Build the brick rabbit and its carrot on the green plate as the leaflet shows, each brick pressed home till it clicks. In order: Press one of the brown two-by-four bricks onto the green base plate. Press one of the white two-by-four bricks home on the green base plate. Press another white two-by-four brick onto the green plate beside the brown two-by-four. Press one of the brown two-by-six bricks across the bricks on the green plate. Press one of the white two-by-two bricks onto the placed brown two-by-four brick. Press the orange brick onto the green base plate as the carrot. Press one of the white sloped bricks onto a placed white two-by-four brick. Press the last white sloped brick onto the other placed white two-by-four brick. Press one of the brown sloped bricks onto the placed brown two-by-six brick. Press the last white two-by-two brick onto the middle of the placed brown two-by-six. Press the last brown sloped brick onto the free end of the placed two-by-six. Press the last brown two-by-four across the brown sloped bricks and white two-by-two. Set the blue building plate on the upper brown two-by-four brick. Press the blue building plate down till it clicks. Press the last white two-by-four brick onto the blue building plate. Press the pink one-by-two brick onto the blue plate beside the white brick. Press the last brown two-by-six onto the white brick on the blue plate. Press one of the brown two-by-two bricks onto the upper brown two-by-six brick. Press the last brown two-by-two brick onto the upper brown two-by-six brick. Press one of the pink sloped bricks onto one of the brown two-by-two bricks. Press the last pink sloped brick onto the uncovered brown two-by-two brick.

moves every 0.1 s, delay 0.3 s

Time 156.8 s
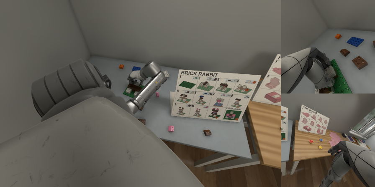C555 R663598228500600500583500556103t509490633i525612635m507613635r489613631e609601152 L491675395499600500591501459042t514479634i525420635m507420635r489457570e472637308 E555555

L499495500
L499489500
L499483500
L498480503500502500500
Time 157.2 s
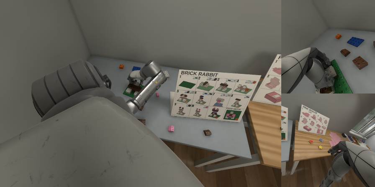C555 R663598228500600500583500556103t509490633i525612635m507613635r489613631e609601152 L491674395499600500591501459042t514478634i525420635m507420635r489457571e472637308 E555555

L495481507500505500500e492497509
L491486512500509500500e485496511
L487493517500513500500
L485498522500517499500
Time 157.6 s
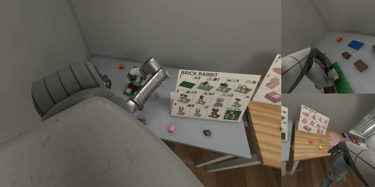C555 R663598228500600500583500556103t509490633i525612635m507613635r489613631e609601152 L490667396499600500590501456042t514478634i525420635m507420635r489457571e471636310 E555555

L484501524500518499500
L484502525500519500500
L483502525500519500500
L483502525500519499500
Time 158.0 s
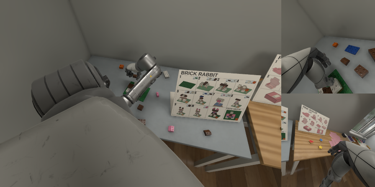C555 R663598228500600500583500556103t509490633i525612635m507613635r489613631e609602152 L485666404500600500579500438042t514478634i525420635m507420635r489457571e462634314 E555555

L483502525501519499500e470490511
L483502525501520499500
L482502525501520500500
L483502526500519499500
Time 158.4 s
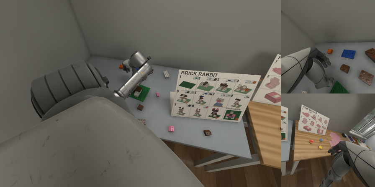C555 R663598228500600500583500556103t509490633i525612635m507613635r489613631e609602152 L479667415499600500559500420042t514478634i525420635m507420635r489457571e451631318 E555555

L483503526500519499500
L484502525501519499500
L483502525501519499500
L483502525501519499500
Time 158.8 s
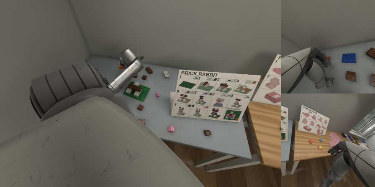C555 R663598228500600500583500556103t509490633i525612635m507613635r489613631e609602152 L473668424499600499538500408042t514478634i525420635m507420635r489457571e442627322 E555555

L483501525500519499500
L483502524500519499500
L483502524501519499500
L485504522501517500500
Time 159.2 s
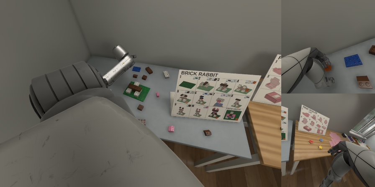C555 R663598228500600500583500556103t509490633i525612635m507613635r489613631e609602152 L467669435500600500512500401042t514478634i525420635m507420635r489457571e434621328 E555555

L487506517501513500500
L491506511501509499500
L495505505
L498503502500502500500
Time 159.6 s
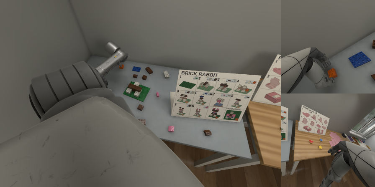C555 R663598228500600500583500556103t509490633i525612635m507613635r489613631e609602152 L461671444499600500487499401042t514478634i525420635m507420635r489457571e428612336 E555555

hold
hold
hold
hold
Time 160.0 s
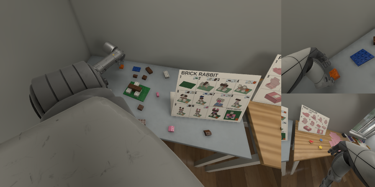C555 R663598228500600500583500556103t509490633i525612635m507613635r489613631e609602152 L459673447500600500481500402042t514478634i525420635m507420635r489457571e428609339 E555555

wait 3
L500498498
hold
L500498499
hold
hold
L500502499
L500505498
L500510498
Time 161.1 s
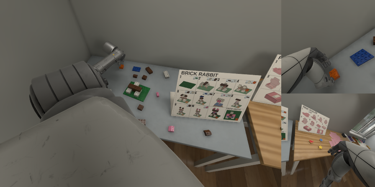C555 R663598228500600500583500556103t509490633i525612635m507613635r489613631e609602152 L459673447500600500481500402042t514478634i525420635m507420635r489457571e428609339 E555555

L500511499
L499511499
L499509499
L499507499
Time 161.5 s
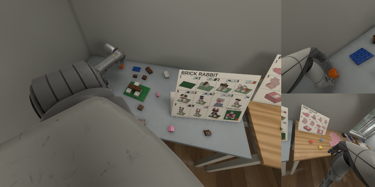C555 R663598228500600500583500556103t509490633i525612635m507613635r489613631e609602152 L459676447500600500481500402042t514478634i525420635m507420635r489457571e430610339 E555555

L500504499
hold
hold
hold
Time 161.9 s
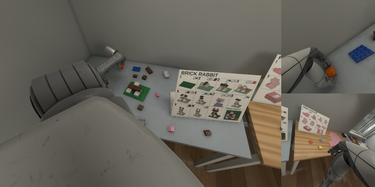C555 R663598228500600500583500556103t509490633i525612635m507613635r489613631e609602152 L459680447500600500481500402042t514478634i525420635m507420635r489457571e431611339 E555555

Lt500498500i500503500m500504500
L500499499t501496501i500504500m500505500
L500500499i500504500m500505500
Lt501496500i500504500m500505500
Lt501495500i500504500m500505500
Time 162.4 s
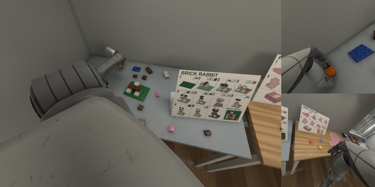C555 R663598228500600500583500556103t509490633i525612635m507613635r489613631e609602152 L459681447500600500481500402037t514476634i525423635m507423635r489457571e432611339 E555555

Lt501495500i500504500m500505500
Lt500501500i500504500m500500499
Lt501492498i500503499m500504498
Lt503474492i499510497m499512495r500499498
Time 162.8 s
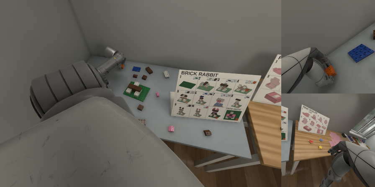C555 R663598228500600500583500556103t509490633i525612635m507613635r489613631e609602152 L459681447500600500481500402029t515473635i525427635m507428636r489457571e432611339 E555555

Lt505459483i498518494m499519492r500500497
Lt506456479i497521492m499522490r500500497
Lt505457480i497522492r500500497
Lt505458480m499523490r500500497
